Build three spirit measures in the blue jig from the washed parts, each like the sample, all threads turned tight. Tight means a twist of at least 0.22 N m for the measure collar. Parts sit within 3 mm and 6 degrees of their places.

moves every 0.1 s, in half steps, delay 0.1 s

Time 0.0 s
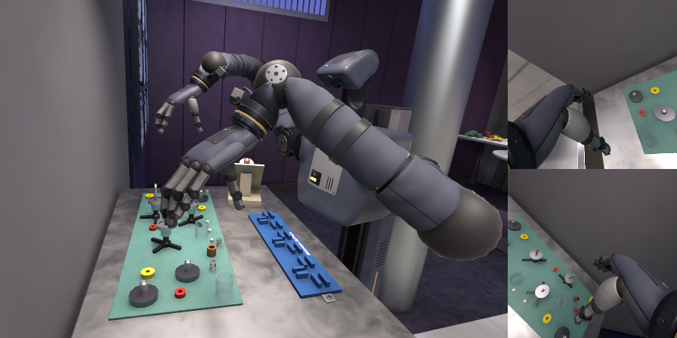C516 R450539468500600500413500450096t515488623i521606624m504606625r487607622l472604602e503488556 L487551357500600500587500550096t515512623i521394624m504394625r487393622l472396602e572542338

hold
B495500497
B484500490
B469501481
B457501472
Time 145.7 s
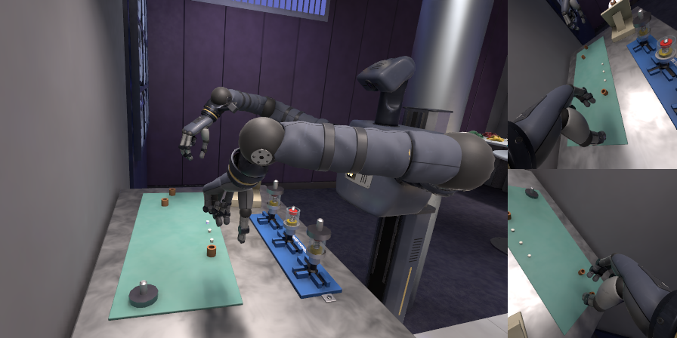C516 R452567498501600500428500430031t515524624i524570625m506569626r490540566l478539560e517527579 L492573382501600500564500423061t515491625i523415626m506415625r490460566l479460560e584525363

R424558537501456502500 L436528480499438503500
R433570532499462503500 L436530480498438501500
R444578527498468501500 L436532480498438501500
R461576521501478502500e482542474 L435534479498438501500
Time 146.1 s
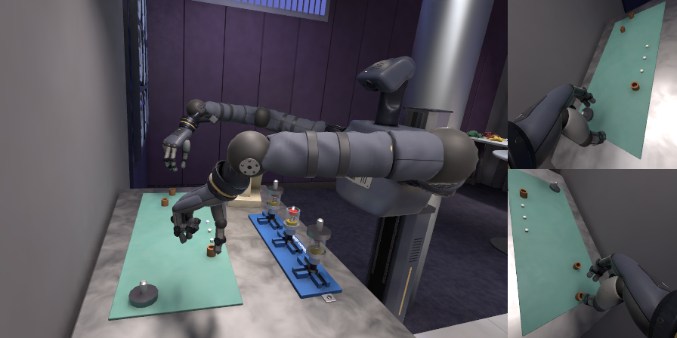C516 R437582506501600500451500413031t515524624i524570625m506569626r490540566l478539560e511539572 L478580378500600500592500461061t515491625i523415626m506415625r490460566l479460560e578525367

R477570512501486502500e490530483 L436534480498438501500e455502534
R490550506 L437536482498438501500e451518535
R497532502 L437540482499438503500e445524541
R500514500 L443540483499444503500e445530543
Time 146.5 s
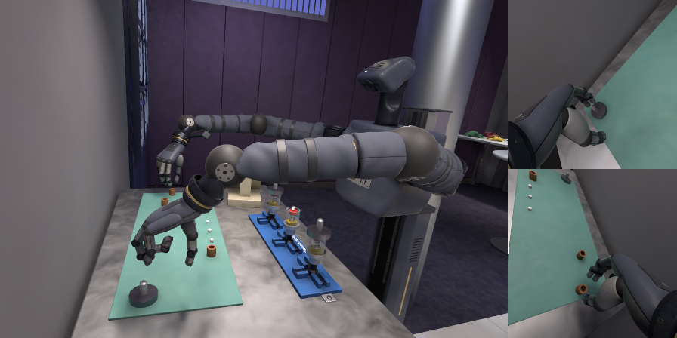C516 R434594507500600500457500410031t515524624i524570625m506569626r490540566l478539560e510544570 L464588373500600501600500508061t515491625i523415626m506415625r490460566l479460560e567527375

R500504500 L452540487498454501500e451530546
L468534494498470501500e463528535
L483526496498484501500e477522519
L495514496497492499500e491512508
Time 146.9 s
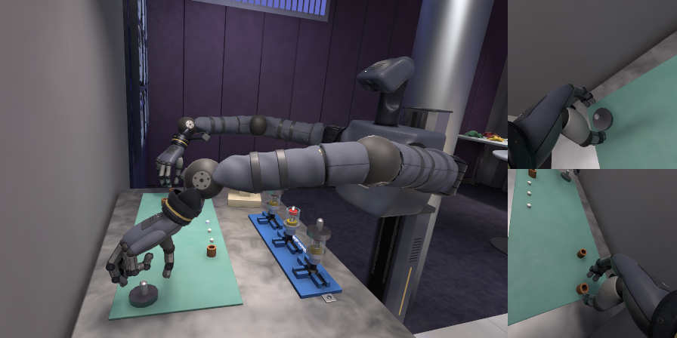C516 R433594507500600500457500410031t515524624i524570625m506569626r490540566l478539560e510544570 L456595371500600501594500533061t515491625i523415626m506415625r490460566l479460560e559534383

L500504500
hold
hold
hold
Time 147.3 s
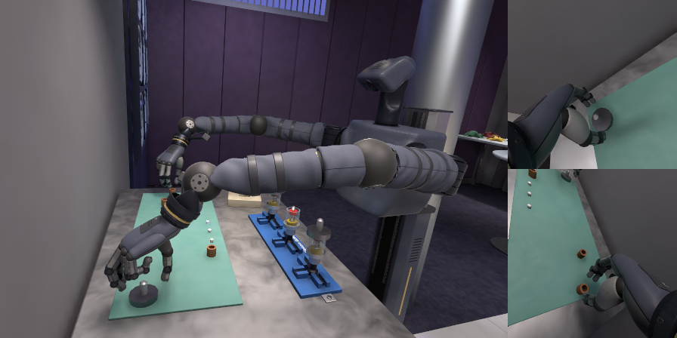C516 R434594507500600500457500410031t515524624i524570625m506569626r490540566l478539560e510544570 L456595371500600500594500534061t515491625i523415626m506415625r490460566l479460560e558534383

hold
L501516497
L500534496503500501500
L500536496
L501528497
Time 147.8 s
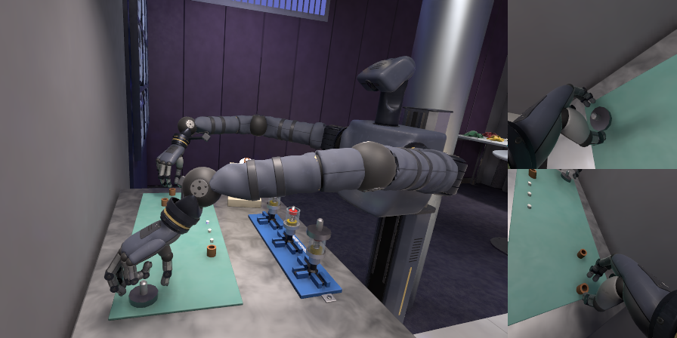C516 R434594507500600500457500410031t515524624i524570625m506569626r490540566l478539560e510544570 L456600371500600501594500534061t515491625i523415626m506415625r490460566l479460560e558538383

L502516499
hold
hold
Lt500496500i500503500m500504500
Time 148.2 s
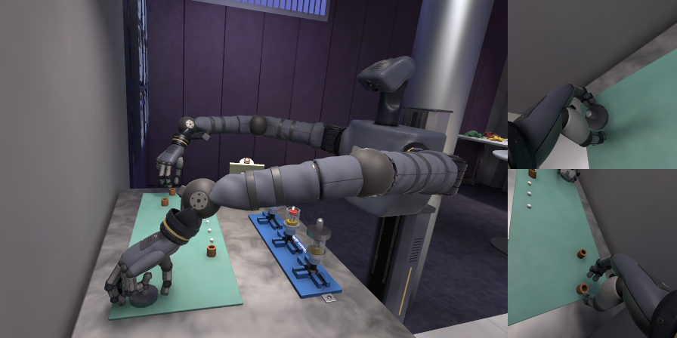C516 R434594507500600500457500410031t515524624i524570625m506569626r490540566l478539560e510544570 L456603370500600501594500534061t515491625i523415626m506415625r490460566l479460560e558539383

L500500500t500495500i500504500m500505500
Li500504500m500505500
Lt499496500i500505500m500505500
Lt499496500i500505500m500505500
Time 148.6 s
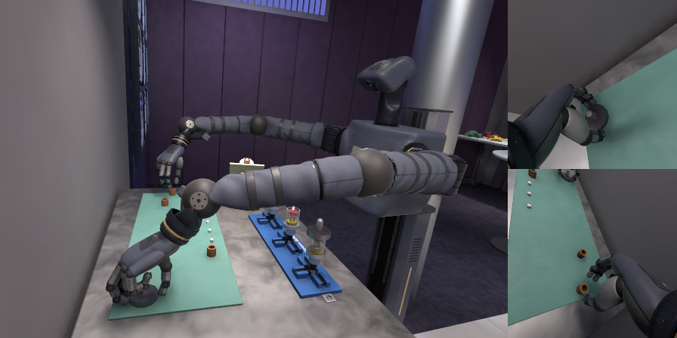C516 R434594507500600500457500410031t515524624i524570625m506569626r490540566l478539560e510544570 L456603370500600501594500534051t515487625i523420626m506421625r490460566l479460560e558539383

Li500505500m500505500
Lt500501500i500505500m500505500
L500502500t500496499i500502499m500502499
Lt501489499i500504499m500503499r500500498l500500498
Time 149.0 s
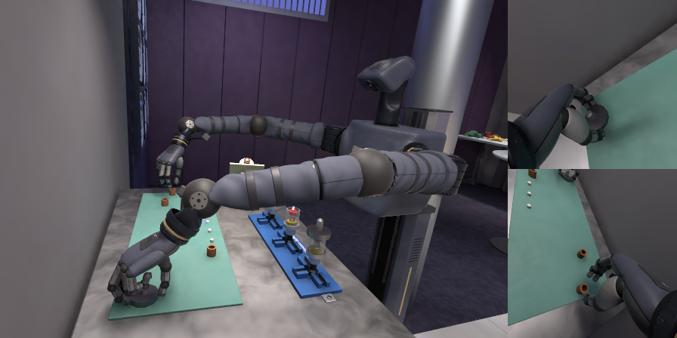C516 R434594507500600500457500410031t515524624i524570625m506569626r490540566l478539560e510544570 L456603370500600501594500534048t515487625i523424626m506425625r490460566l479460560e558539383

Lt502482497i500505499m500505498r500500497
L500500500i500506499l501500497
R500500500 Lt501483497i499508499m500508498r500500497
Li499509499r500500497l501500498
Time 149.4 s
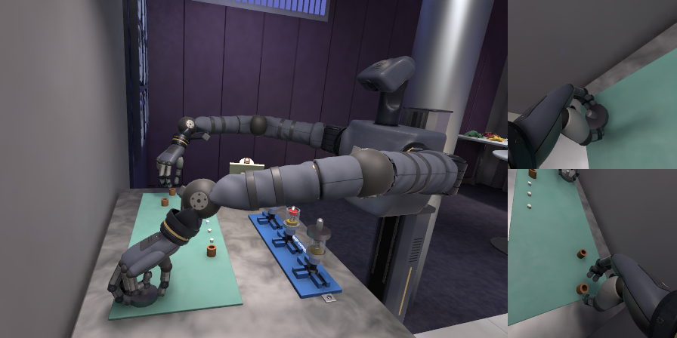C516 R434594507500600500457500410031t515524624i524570625m506569626r490540566l478539560e510544570 L456603370500600501594500534045t515484624i524423625m506424625r491460563l479460557e558539383

Ll500500498
Lr499500497l500500498
hold
L500498500r500499497l500500498
L504486502
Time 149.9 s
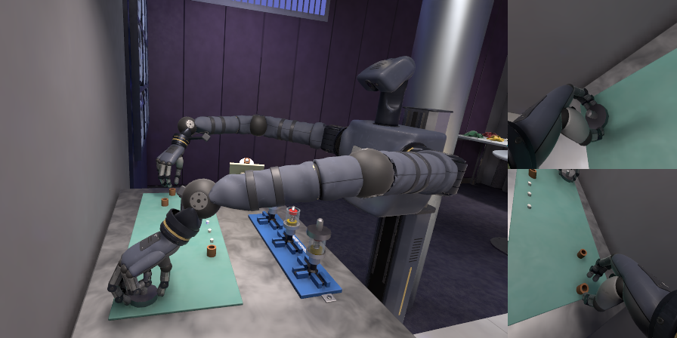C516 R434594507500600500457500410031t515524624i524570625m506569626r490540566l478539560e510544570 L456603370500600501594500534045t515484624i524424625m506425625r490460559l479460554e558539383

L510472508l500499498
L527464521500502500500
L548462536500504500500r499499499
L565460549500504500500e556452454
